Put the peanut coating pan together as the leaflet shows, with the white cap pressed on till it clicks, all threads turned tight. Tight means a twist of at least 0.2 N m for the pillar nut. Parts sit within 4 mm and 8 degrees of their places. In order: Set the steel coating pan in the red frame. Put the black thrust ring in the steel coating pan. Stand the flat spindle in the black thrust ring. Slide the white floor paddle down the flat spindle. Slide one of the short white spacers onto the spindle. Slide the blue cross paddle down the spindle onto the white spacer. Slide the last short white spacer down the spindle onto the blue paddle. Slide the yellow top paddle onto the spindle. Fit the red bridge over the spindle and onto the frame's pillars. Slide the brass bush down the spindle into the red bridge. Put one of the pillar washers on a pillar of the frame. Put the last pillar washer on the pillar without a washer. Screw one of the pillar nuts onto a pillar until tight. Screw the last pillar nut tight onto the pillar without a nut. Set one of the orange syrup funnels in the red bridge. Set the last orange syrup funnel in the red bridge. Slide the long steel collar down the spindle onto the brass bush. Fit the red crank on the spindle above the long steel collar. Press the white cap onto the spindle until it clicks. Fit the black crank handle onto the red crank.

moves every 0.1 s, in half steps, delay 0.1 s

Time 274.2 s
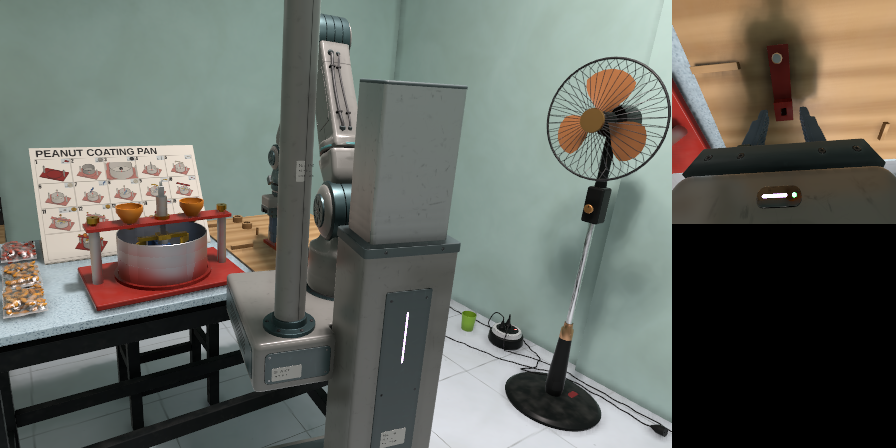C517 R470616571500600502582499557044e493484527

R500530500
R500520498
hold
R500500500
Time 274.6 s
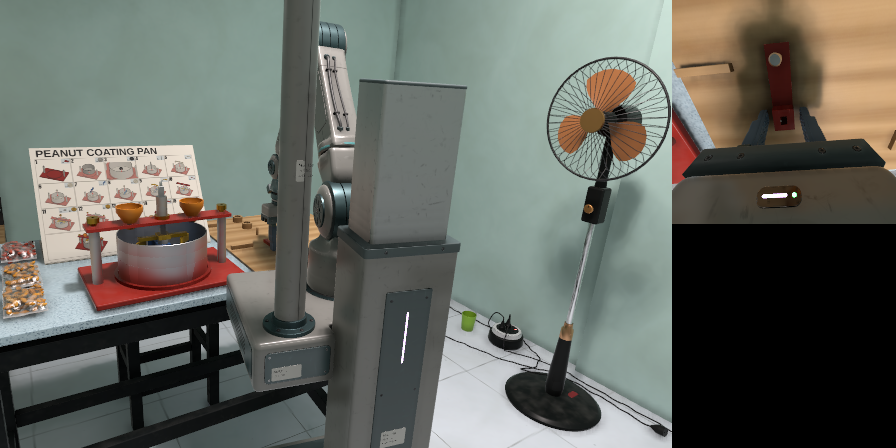C517 R470620571500600502582499557044e491486530

R500500500500500500460
R500500500500500500460
R500500500500500500470
hold
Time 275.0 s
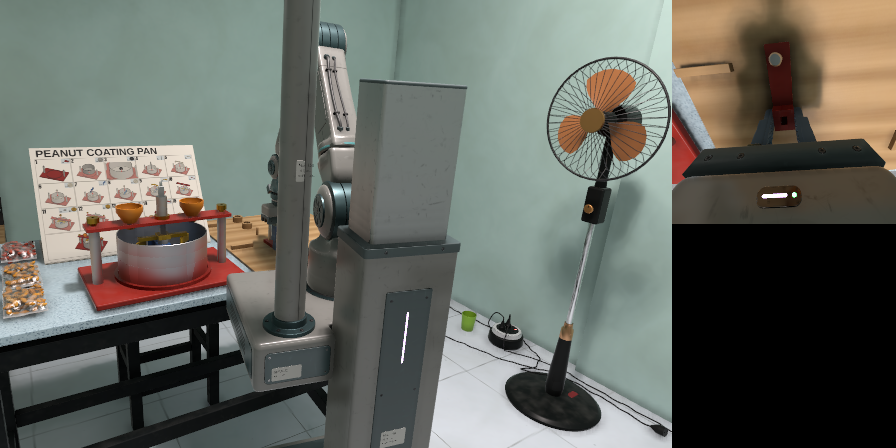C517 R470620571500600502582499557028e491486530

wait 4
R500482500
R500462500
R500434500
R500410498
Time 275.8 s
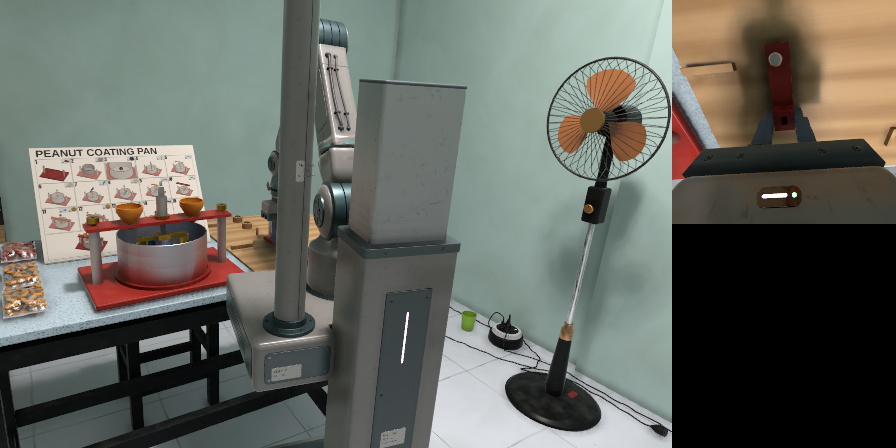C517 R470615571500600502582499557028e494483524

R495390495500504500500
R487384486500510500500
R466394467498526500500
R444410447498540500500
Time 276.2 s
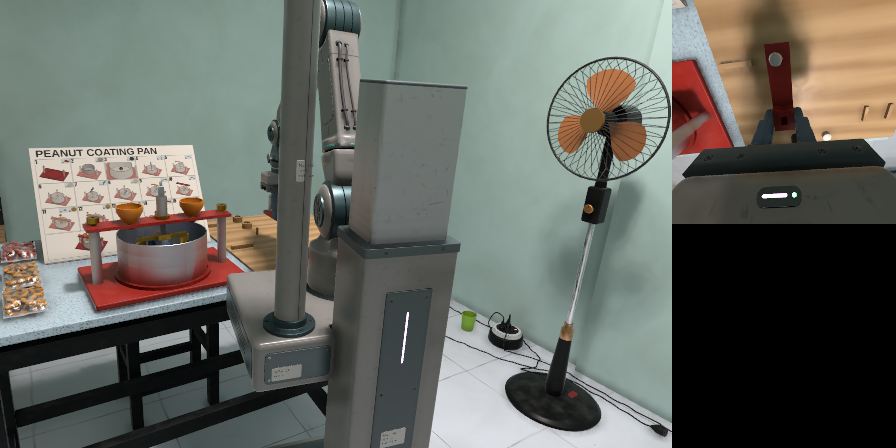C517 R468592569500600502586499552028e498474507

R427432432500552500500
R421446422500558500500
R419454419500560500500
R416454417500560502500
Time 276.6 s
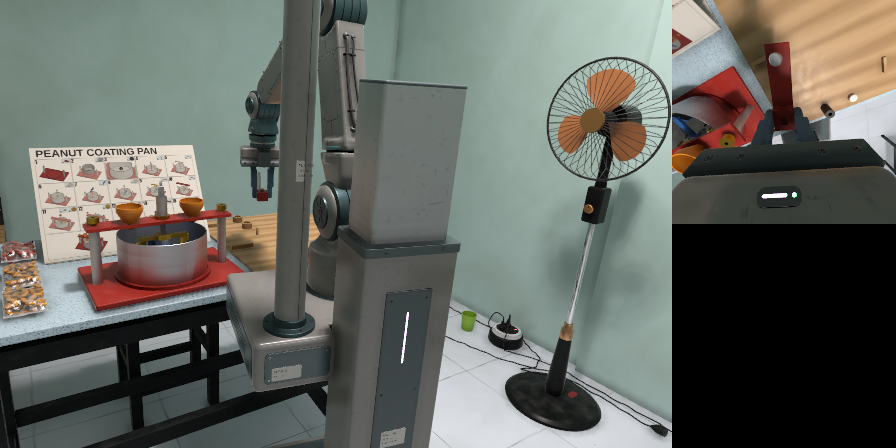C517 R452577553500600502599500515028e499471493

R414454418500562502500
R417452419498562500500
R417454419498562500500
R417454419500562502500
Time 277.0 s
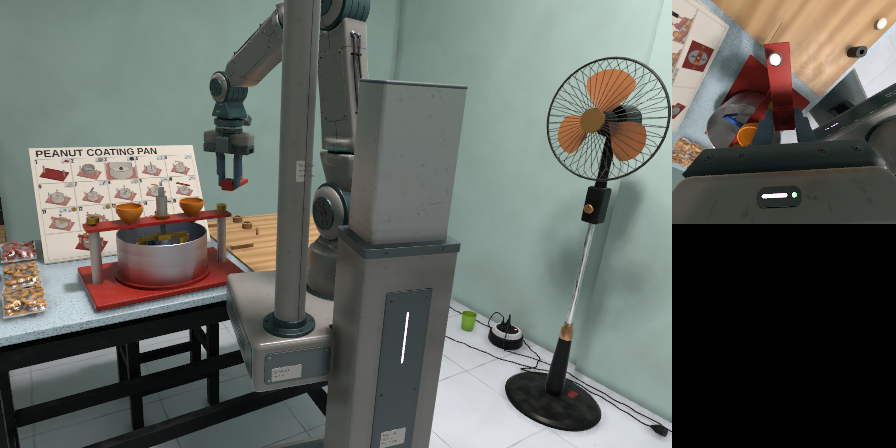C517 R434567535500600501595500470028e498470488

R417454419500562502500
R417456421500560500500
R424466426500556500500
R434478436500548500500
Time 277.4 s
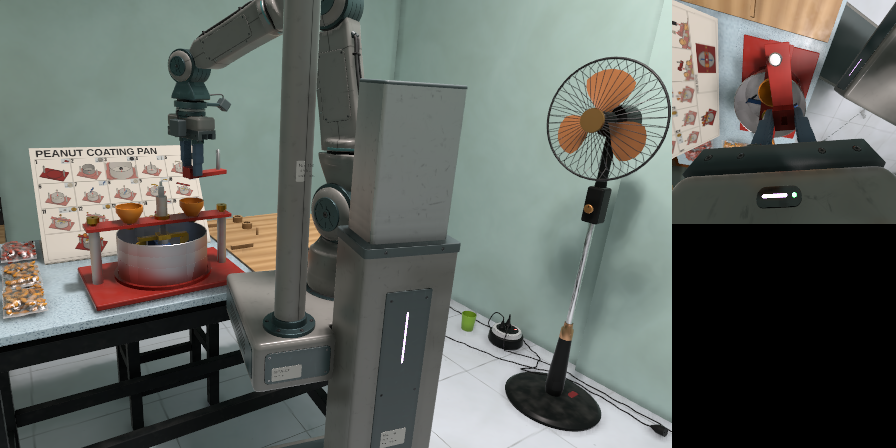C517 R417558518500600501573501432028e494471487

R460502458500532502500
R483524483498514500500
R497520496498504500500
R500508500
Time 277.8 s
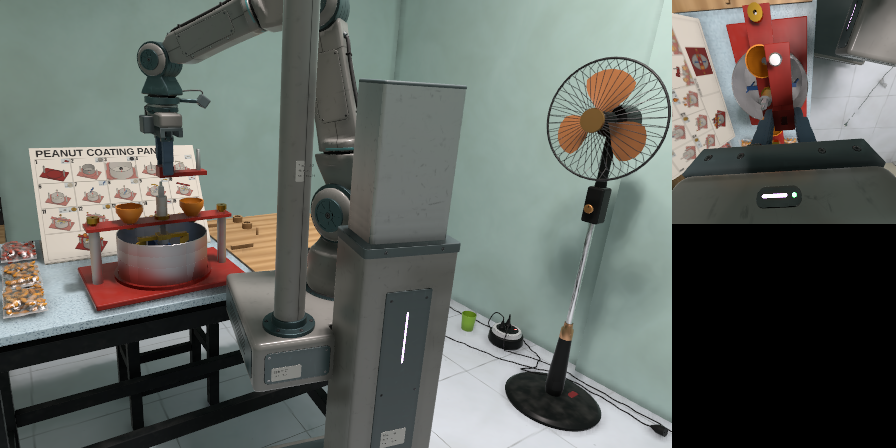C517 R409559510499600500558501419028e490472489

hold
hold
hold
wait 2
R495500509
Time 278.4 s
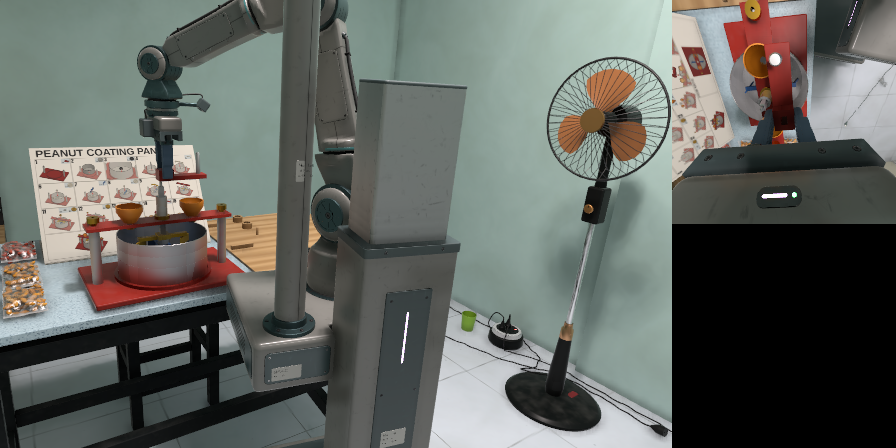C517 R409560510499600500558501419028e490472488

R489500518
R482500527
R480500534
R483506529
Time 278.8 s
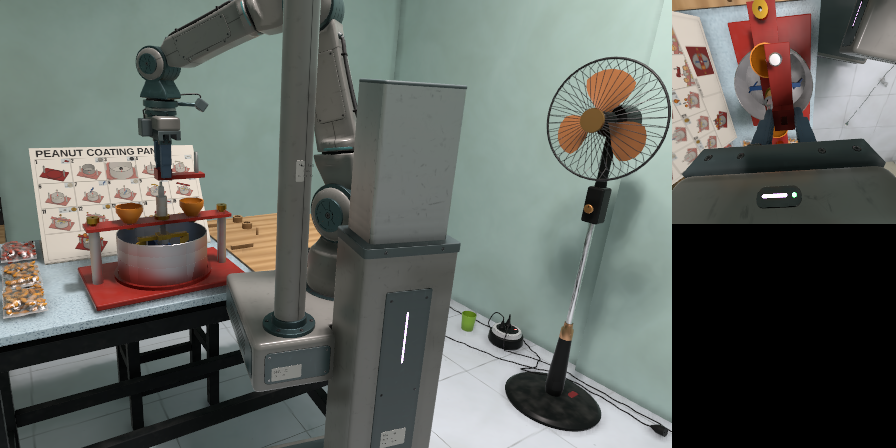C517 R406560514499600500558501419028e486473492

R489510518
R495512507
R498510502
R500510500
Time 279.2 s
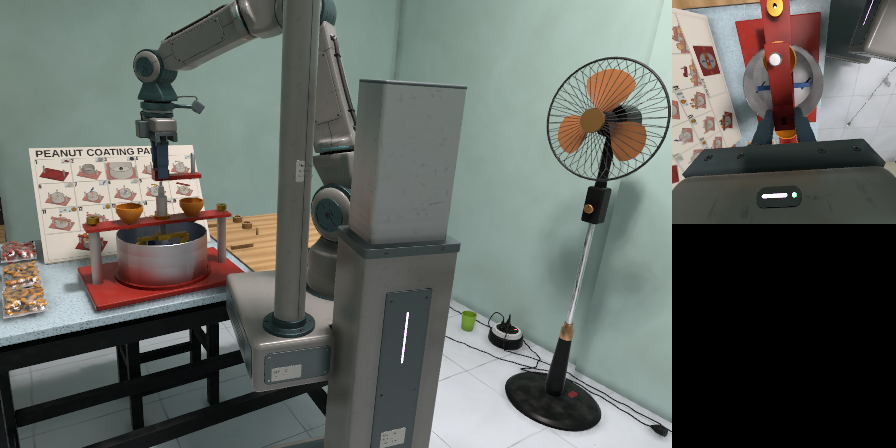C517 R404562518499600500558501419028e484474494

R502512500
R502512500
R500512500
R500512500
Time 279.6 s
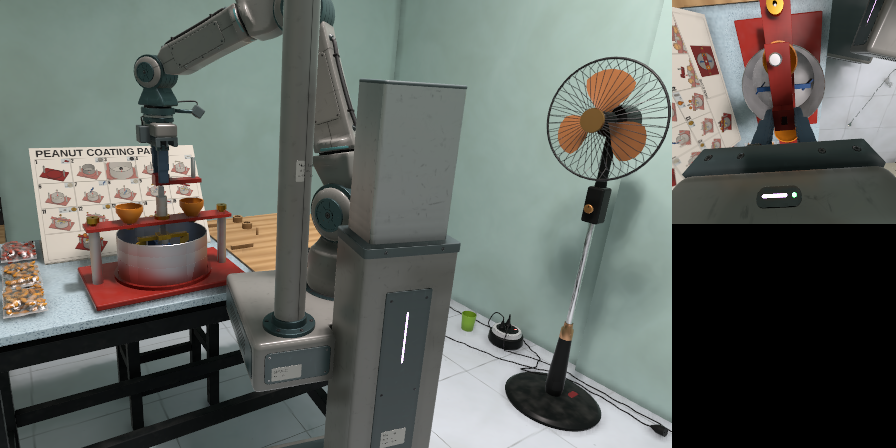C517 R404565518499600500558501419028e483474494

R500510500
hold
R500500500
hold
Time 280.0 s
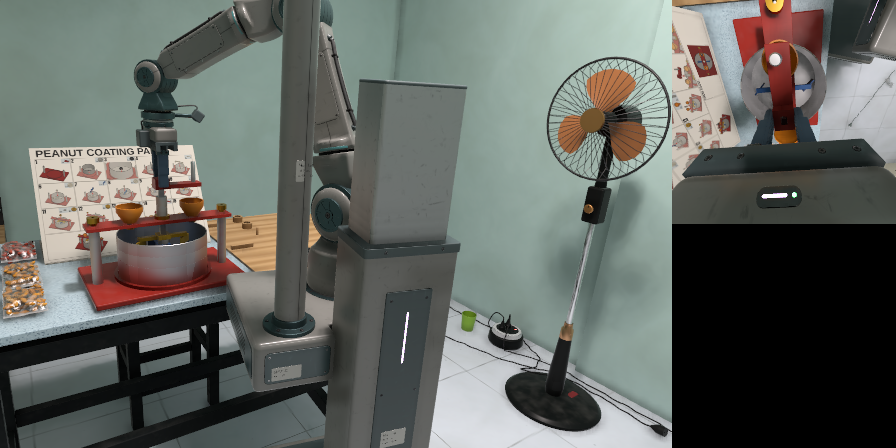C517 R404566518499600500558501419028e483474495

hold
R502510500
R502520500
R500524500
R500518500
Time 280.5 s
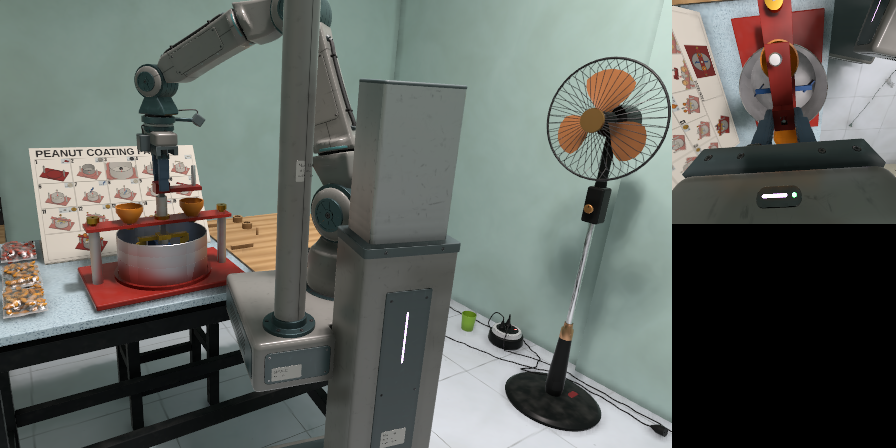C517 R404570518499600500558501419028e482475495

R500510500
hold
hold
R500502500500500500513
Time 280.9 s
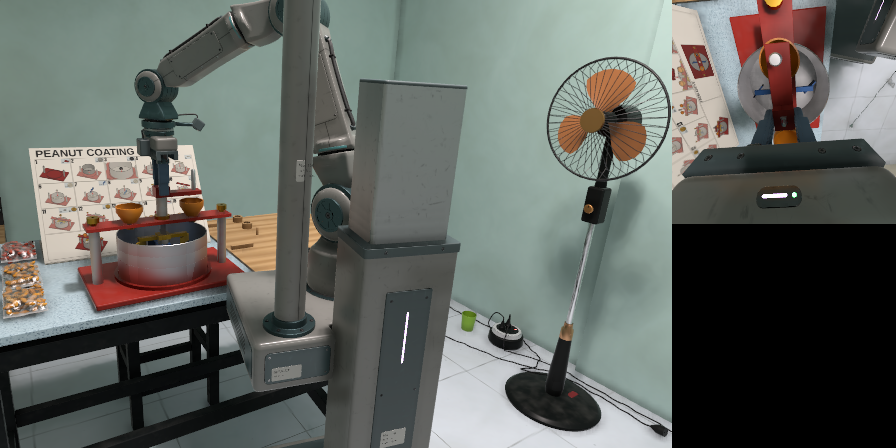C517 R404571518499600500558501419028e481475496

hold
hold
hold
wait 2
R500482500
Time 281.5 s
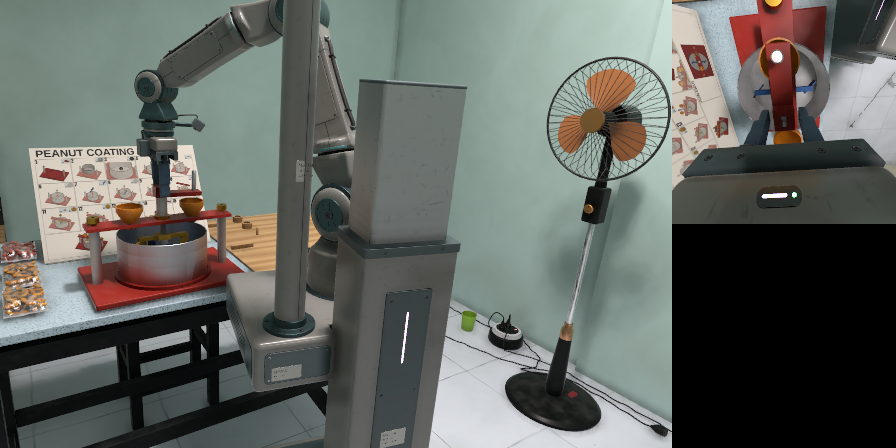C517 R404571518499600500558501419041e481475496

R500462500
R502434500
R502410500
R505390503
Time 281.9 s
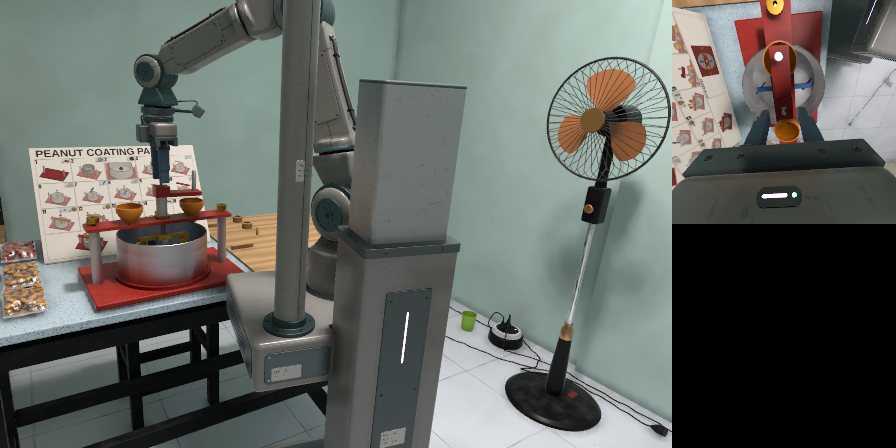C517 R404558517499600500558501419041e485473493

R516390509500496500500
R551436524500484500500
R584492540500474500500
R598536550500470498500
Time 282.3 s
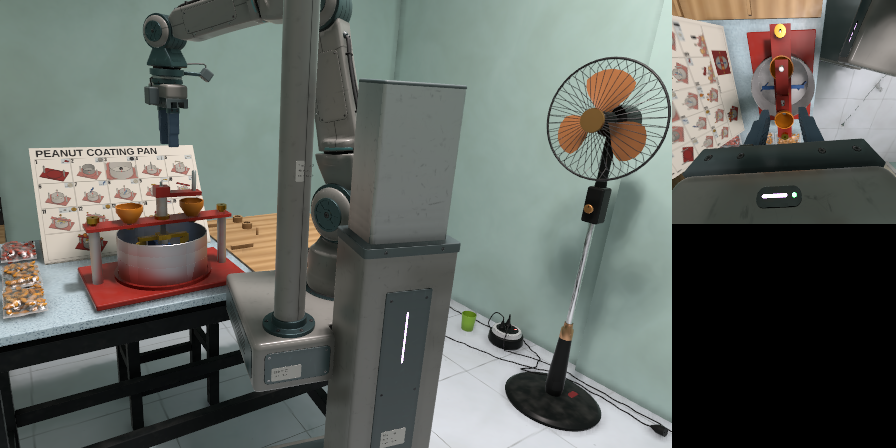C517 R417546524499600501569502427041e495471487

R598558550500468498500
R596566548500468500500
R597566546500470500500
R599564545500470500500
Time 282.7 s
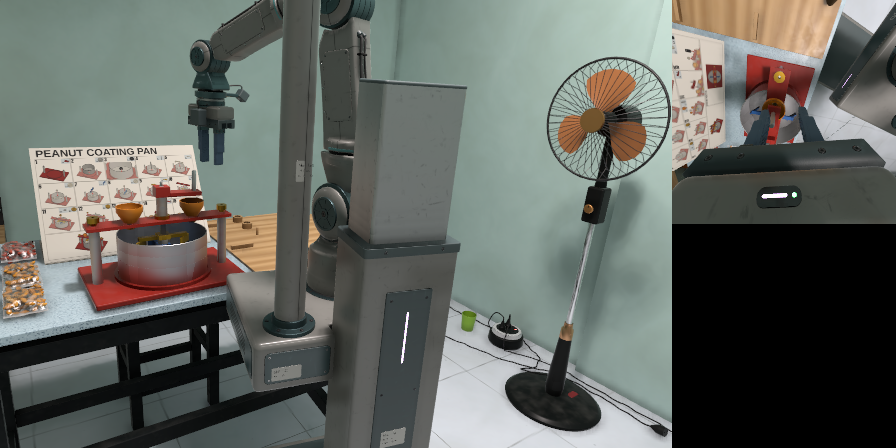C517 R435558533499600501582501443041e502469483

R599564544500470500500
R601564541502470500500
R600564539502470498500
R602562537500470498500
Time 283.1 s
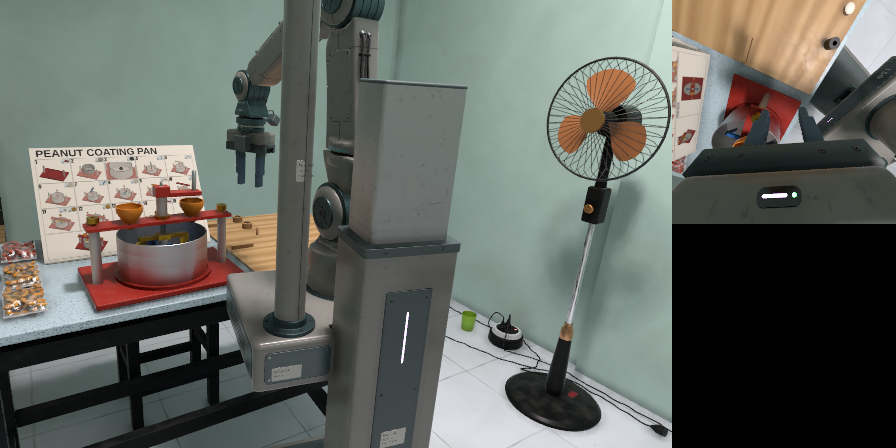C517 R459574544500600501594501465041e505469483

R604562535500472500500
R603564533500472500500
R605562530502470500500
R605562530502470500500
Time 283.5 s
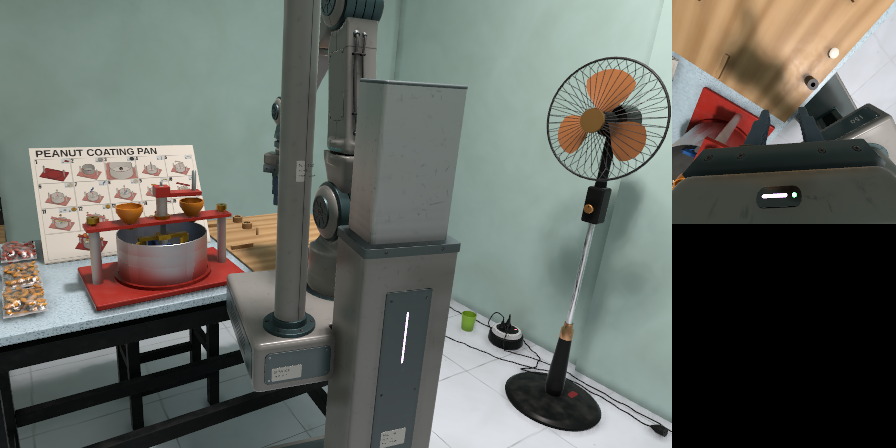C517 R479586550499600501599501483041e505470488

R604562528500472498500
R601566529500472498500
R594568528502474500500
R573576520502480500500
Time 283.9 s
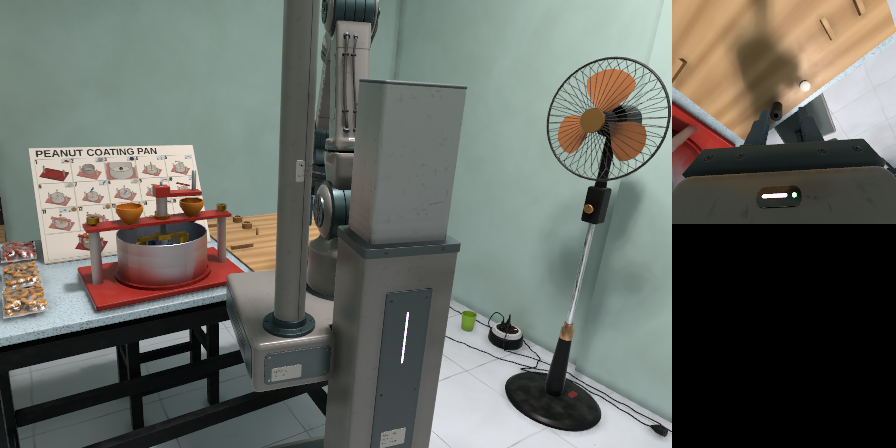C517 R503602557500600502600500505041e505472501

R547580514500486498500
R524568508500492498500
R509546503
R500522500
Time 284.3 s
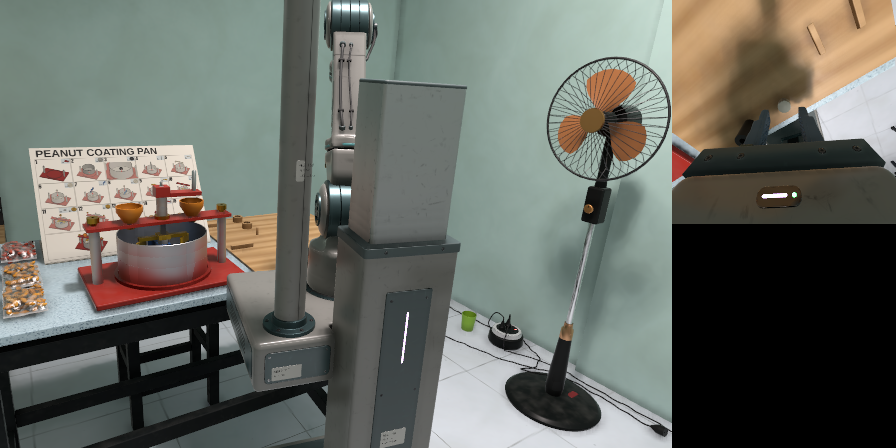C517 R508614558500600501599500510041e505477517

R498508500
hold
hold
R500512500
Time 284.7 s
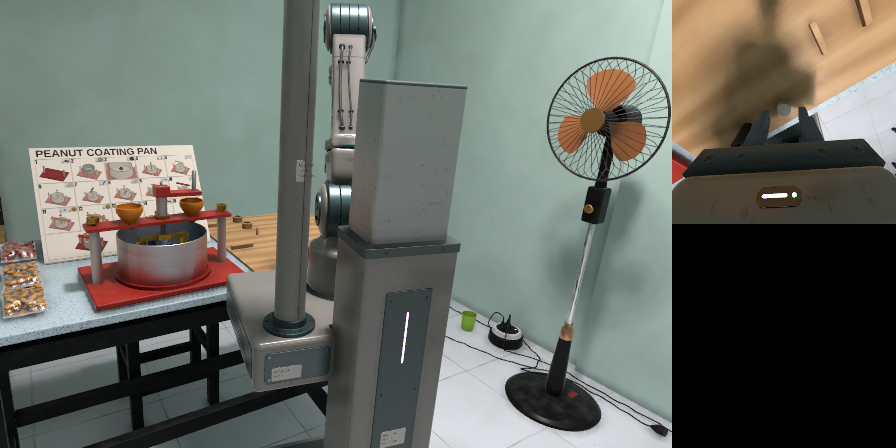C517 R507615558501600501599499510041e505478518

R500524500
R500530500
R500528500
R500518498
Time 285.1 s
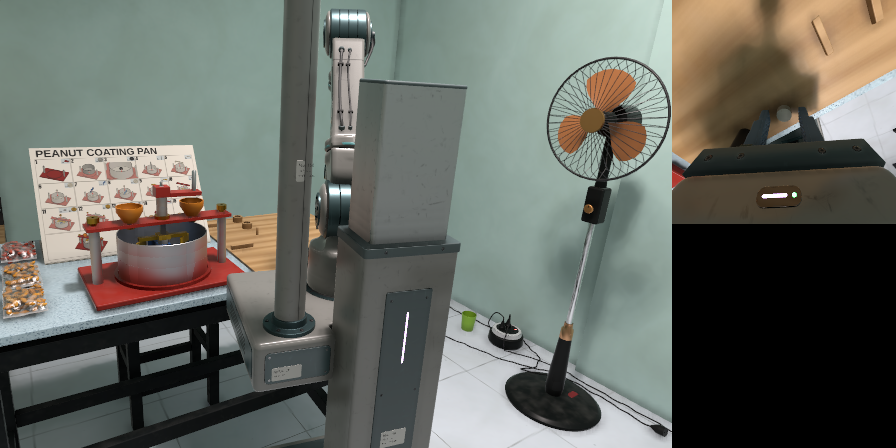C517 R507621558501600501599499510041e505481524

hold
hold
R500498500500500500460
hold
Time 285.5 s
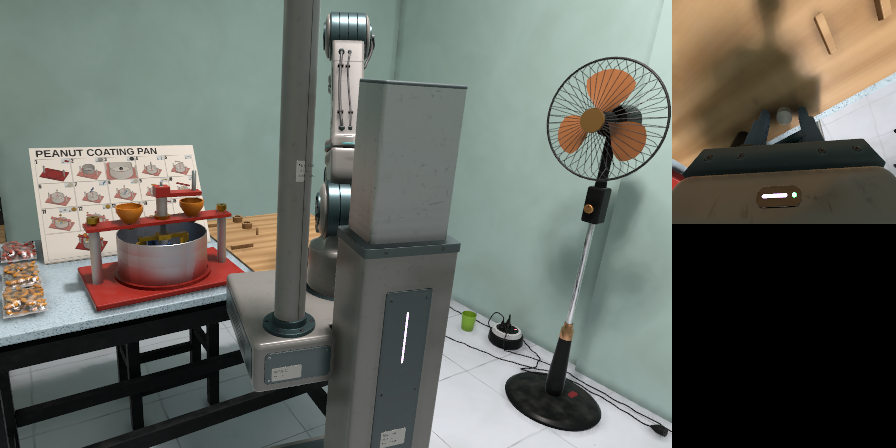C517 R507622558501600501599499510037e505481525

hold
hold
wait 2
R500484500
R500462500
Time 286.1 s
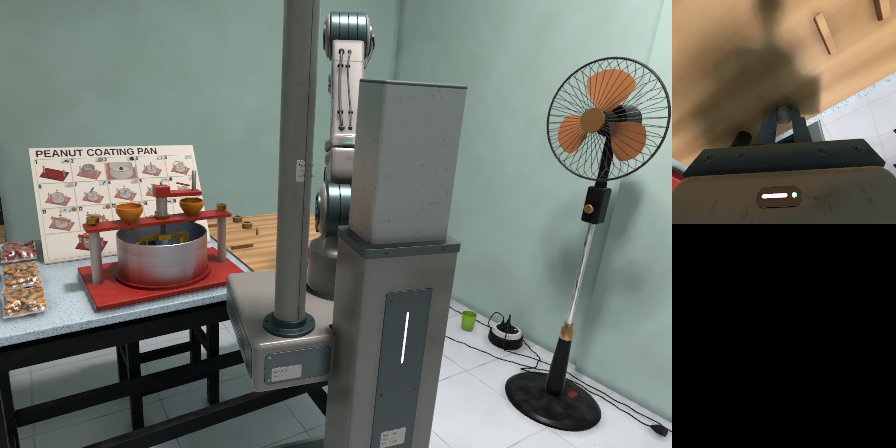C517 R507621558501600501599499510021e505481523

R498432498
R489412498500498500500
R457408489500494500500
R423416479500490500500
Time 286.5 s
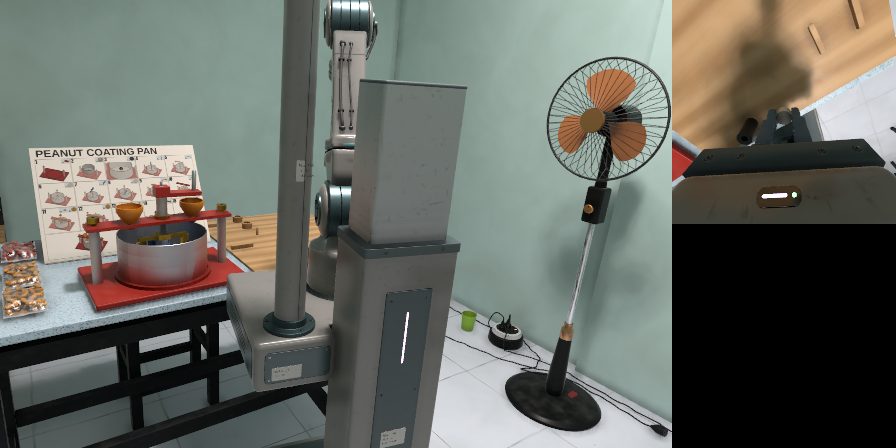C517 R506606558500600502599499511021e505473505

R402426473500486500500
R396432472498486500500
R393436470498486500500
R391436470498486500500
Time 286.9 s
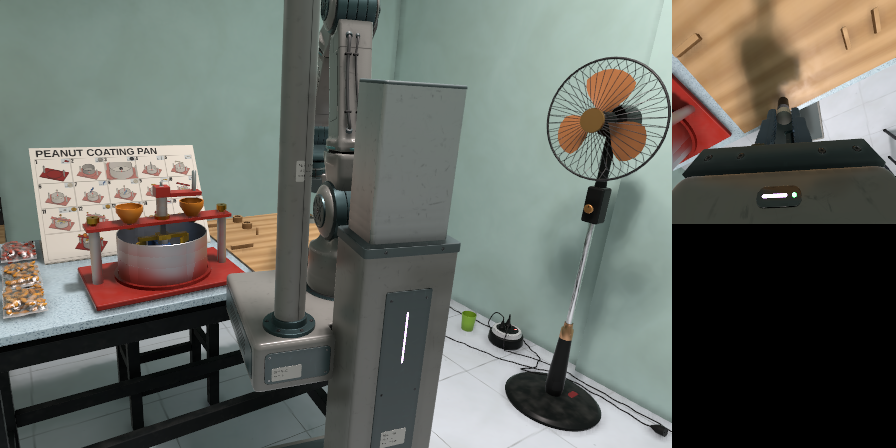C517 R485590552500600502598499520021e505470489

R393436468500484502500
R393436468500484502500
R394434466498486500500
R394434464498486500500
